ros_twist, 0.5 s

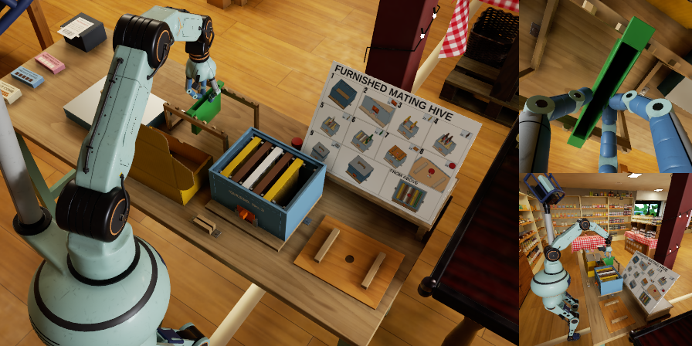R 544 237 144, 1 -1 -100, -8 100 -1, 15, tips 0 -25 147, 11 7 143, -3 7 145. Base. Camera -295 -681 1284, 48 40 -78, 64 -77 0

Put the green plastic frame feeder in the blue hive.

twist: {linear: {x: 0.002, y: -0.004, z: 0.193}, angular: {x: 0.00, y: 0.00, z: 0.00}}
gripper: {position: 0.000}
thumb: {thumb_x: 0.000, thumb_y: 0.000, thumb_z: 0.000}
index: {index_x: 0.002, index_y: -0.002, index_z: 0.000}
middle: {middle_x: -0.003, middle_y: -0.003, middle_z: 0.001}
cmd_vel: {linear: {x: 0.000, y: 0.000}, angular: {z: 0.000}}
